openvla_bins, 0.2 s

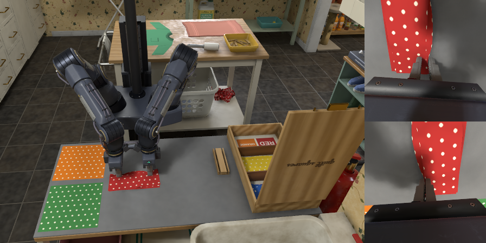R -254 208 1228, -2 78 63, 11 62 -77, 2. L -132 200 1245, -2 79 62, -11 -61 78, 16. Base. Camera 946, 2 -78 -62

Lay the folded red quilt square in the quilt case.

128 128 128 128 128 128 0 128 129 127 128 128 128 27 128 128 128
